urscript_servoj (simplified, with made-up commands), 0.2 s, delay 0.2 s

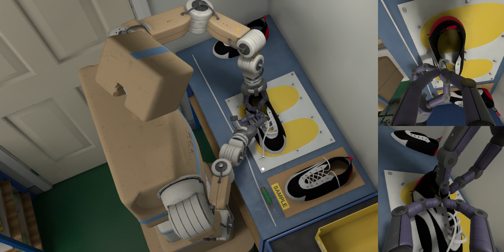R joints 8 0 -62 77 17 -16 64, 385 100 85, 69 61 -39, 70 -45 55, 7, tips 0 -12 130, 0 11 130. L joints 69 20 -84 82 -74 -11 -42, 390 112 117, -2 -25 -97, 99 -15 2, 0, tips 0 8 147, 0 -8 148. Torso joints 620. Base. Camera 51 -580 1660, 5 43 -90, 92 -37 -12
right: servoj([0.1397, 0.0074, -1.0905, 1.3434, 0.2955, -0.2727, 1.1164])
right: rq_move(241)
right: set_thumb([0.000, -0.012, 0.130])
right: set_index([0.000, 0.011, 0.130])
left: servoj([1.2083, 0.3515, -1.4667, 1.4347, -1.2833, -0.1916, -0.7260])
left: rq_move(255)
left: set_thumb([0.000, 0.008, 0.147])
left: set_index([0.000, -0.008, 0.148])
set_torso([0.620])
set_base([0.000, 0.000, 0.0000])

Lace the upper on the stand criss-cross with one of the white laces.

right: servoj([0.1387, 0.0160, -1.0977, 1.3452, 0.3022, -0.2552, 1.1464])
right: rq_move(232)
right: set_thumb([0.000, -0.014, 0.130])
right: set_index([0.000, 0.014, 0.130])
left: servoj([1.2069, 0.3509, -1.4677, 1.4322, -1.2812, -0.1919, -0.7282])
left: set_thumb([0.000, -0.001, 0.143])
left: set_index([0.000, 0.005, 0.142])
set_torso([0.621])
set_base([0.000, 0.000, -0.0001])
